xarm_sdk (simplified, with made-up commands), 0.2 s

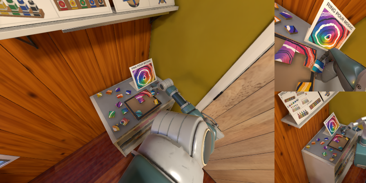R 303 -580 932, 1 -2 -100, 83 -56 2, 27, tips 15 17 124, 15 75 126, 7 45 63, -10 42 56, -22 41 51. Base. Head -53 49. Camera 97 -68 1557, 40 -52 -76, -80 -60 0
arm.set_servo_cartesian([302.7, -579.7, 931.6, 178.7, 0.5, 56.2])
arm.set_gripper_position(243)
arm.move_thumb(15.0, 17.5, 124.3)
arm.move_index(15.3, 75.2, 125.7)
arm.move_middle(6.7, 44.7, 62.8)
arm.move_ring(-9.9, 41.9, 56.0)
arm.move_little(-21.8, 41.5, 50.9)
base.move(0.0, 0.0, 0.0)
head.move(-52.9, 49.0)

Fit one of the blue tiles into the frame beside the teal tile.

arm.set_servo_cartesian([309.1, -544.4, 931.2, 179.0, -0.2, 72.7])
arm.set_gripper_position(110)
arm.move_thumb(15.8, 26.4, 123.3)
arm.move_index(16.1, 66.3, 124.6)
arm.move_ring(-10.4, 41.4, 56.6)
arm.move_little(-21.1, 40.7, 51.5)
base.move(-0.2, 0.0, 0.0)
head.move(-52.9, 48.9)
